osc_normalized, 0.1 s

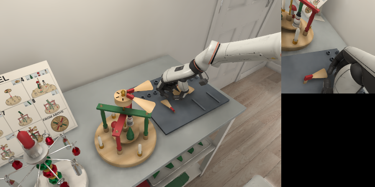R 620 -41 43, -1 0 -100, 82 57 -1, 3, tips 25 49 154, 26 85 157, 9 61 105, -14 57 94, -30 56 84. Base. Camera 188 417 644, 61 -40 -68, -55 -84 1

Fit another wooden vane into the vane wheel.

[-0.019, 0.017, 0.038, -0.011, 0.065, 0.079, 0.96, 0.000, 0.000, 0.000, 0.000, 0.000, 0.000, 0.000, 0.000, 0.000, 0.000, 0.000, 0.000, 0.000, 0.000, 0.000, 0.000, 0.000, 0.000]
